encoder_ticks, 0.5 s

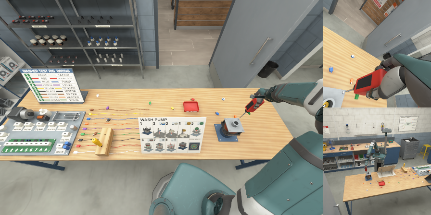R joints 0 27 102 12 -13, 662 3 337, 3 -13 -99, 99 17 1, 39, tips 12 20 127, 24 70 125, 3 77 126. Torso joints 825. Base. Head 35 56. Camera -1 214 915, 46 32 -83, 57 -82 0
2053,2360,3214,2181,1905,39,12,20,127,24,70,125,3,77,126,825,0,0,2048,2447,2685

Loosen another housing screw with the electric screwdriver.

2053,2384,3223,2149,1905,24,15,59,116,22,51,119,5,58,120,825,0,0,2048,2446,2684
